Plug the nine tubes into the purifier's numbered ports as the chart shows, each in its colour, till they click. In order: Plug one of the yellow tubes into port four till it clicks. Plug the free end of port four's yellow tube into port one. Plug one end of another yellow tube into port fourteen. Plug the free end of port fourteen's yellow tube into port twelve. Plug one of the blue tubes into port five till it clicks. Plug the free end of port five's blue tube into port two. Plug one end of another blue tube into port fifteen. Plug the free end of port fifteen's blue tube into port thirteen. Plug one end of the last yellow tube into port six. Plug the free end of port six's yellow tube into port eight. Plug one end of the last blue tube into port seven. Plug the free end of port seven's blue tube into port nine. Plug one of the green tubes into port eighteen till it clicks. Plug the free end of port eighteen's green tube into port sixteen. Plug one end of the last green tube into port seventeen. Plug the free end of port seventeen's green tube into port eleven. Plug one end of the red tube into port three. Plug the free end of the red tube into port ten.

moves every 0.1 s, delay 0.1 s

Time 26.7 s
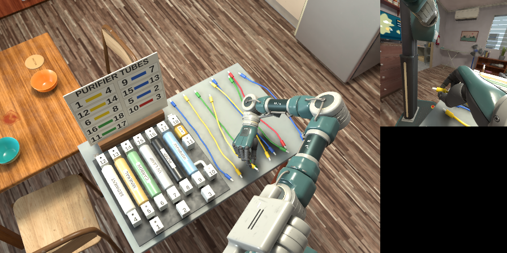C560 R553795382517570430444449435000t515537623i516558625m507545563r490542556l478542551e603725393

R469486495488495516500
R468487495489495517500
R467488495489496518500
R466488495490497518500
R465489495491499518500
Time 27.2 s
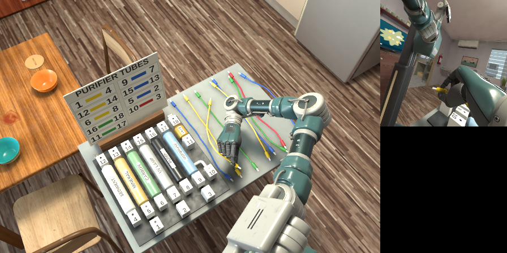C560 R535788380503558418468423444000t515537623i516558625m507545563r490542556l478542551e593733398

R463490494492500519500
R462491493493501520500
R460492493494502520500e474512506
R459493492496504520500e475511505
R458494492499505520500
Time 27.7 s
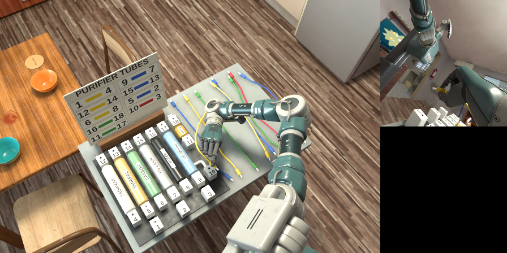C560 R515783377483546413496411454000t515537623i516558625m507545563r490542556l478542551e581740401

R459496489502506519500
R459496488504508518500
R460497486507508518500
R461498485510509517500
R463499483512508515500
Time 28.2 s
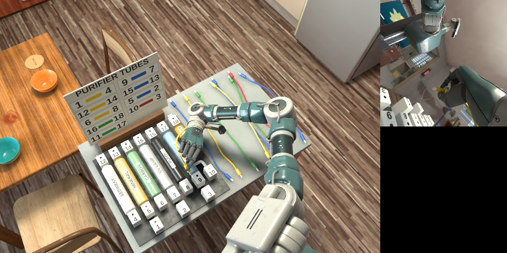C560 R493782372459544420517418446000t515537623i516558625m507545563r490542556l478542551e573744402

R465500482513508514500
R468501481515508513500
R469501479516508512500
R471502477517507511500
R471504476517506510500
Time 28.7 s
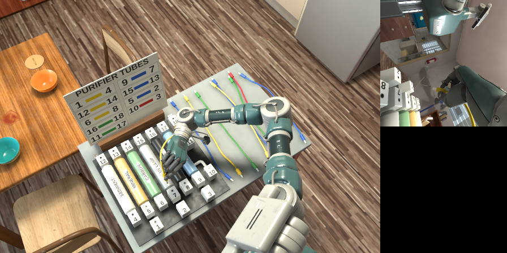C560 R475783363439551439525439425000t516537623i516558625m507545563r490542556l478542551e571744402

R472505475518506509500
R473506474519506507500
R473508471519505506500
R473511469520504506500e481496502
R473515468520503506500
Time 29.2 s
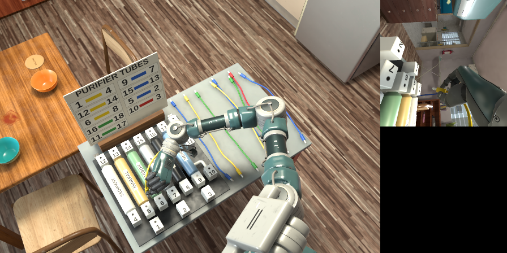C560 R462786352429557460524466409000t516537623i516558625m507545563r490542556l478542551e567744403

R473520467519503505500
R476524472513502503500
R482526480507501501500
R490520490
R497510495
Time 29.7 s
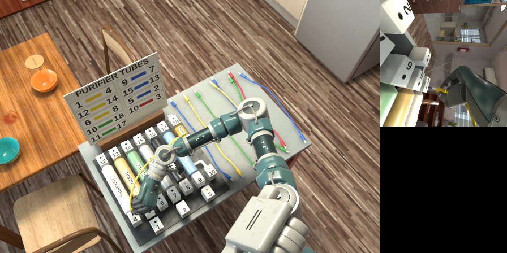C560 R449798340424561476522490403000t516537623i516558625m507545563r490542556l478542551e551746402

hold
hold
hold
hold
R500502497505500501500t501522491r500501499
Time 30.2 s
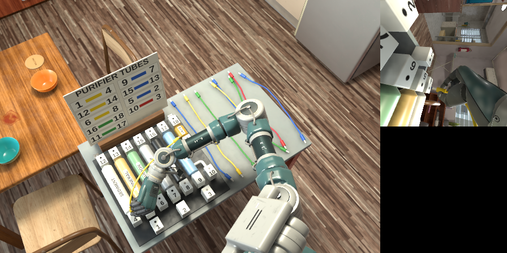C560 R449799340424561476522490403000t516537623i516558625m507545563r490542556l478542551e551747402

R500504496508500501500
R500502496507500501500
R500500497
hold
hold
